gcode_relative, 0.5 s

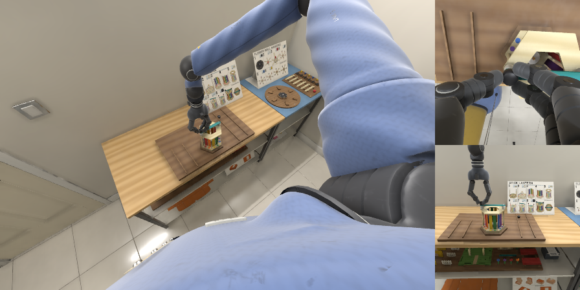R 698 -129 212, 0 0 -100, 26 -97 0, 12, tips 0 -17 176, 15 17 178, -15 17 178. Base. Head -20 55. Camera 126 -30 882, 53 -19 -82, -34 -94 0

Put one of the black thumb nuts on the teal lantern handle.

G91 G1 X2.7 Y-0.9 Z0.5 A0.1 B0.2 C-53.7 S0.0
